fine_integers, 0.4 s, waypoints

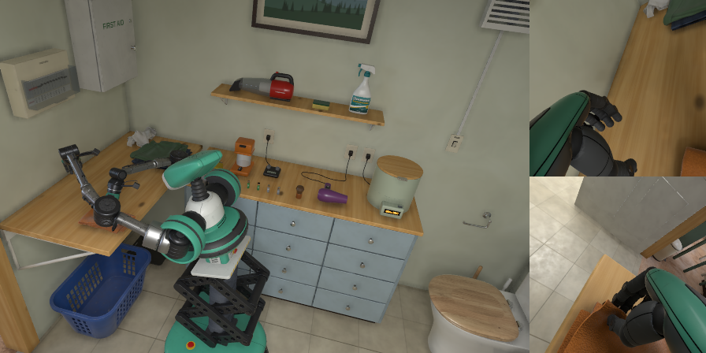R 488 88 917, 1 -9 -100, -4 100 -9, 2, tips 16 40 123, 21 57 125, 4 56 124, -12 53 121, -28 54 110. L 708 25 1065, 5 -4 -100, -70 72 -6, 56, tips 15 -11 124, 21 -82 125, 4 -82 125, -13 -83 122, -28 -85 109. Base. Camera -453 1136 2011, 20 -83 -52, -95 -30 10
48811,8807,91693,-663,31345,-1384,216,1560,3954,12257,2119,5697,12519,437,5643,12409,-1213,5258,12132,-2754,5439,10951,70750,2521,106494,-11713,28818,-800,5562,1537,-1146,12416,2111,-8193,12512,375,-8223,12504,-1271,-8276,12158,-2771,-8499,10905,0,0,0

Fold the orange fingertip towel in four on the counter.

48360,6813,92953,-657,31277,-2110,0,1661,5425,11659,2019,4497,12119,441,5355,12304,-1208,5242,12121,-2754,5339,10951,70738,2514,106465,-11714,28818,-797,5602,1549,-1121,12415,2107,-8213,12513,378,-8243,12508,-1276,-8295,12160,-2765,-8496,10907,-7,1,0
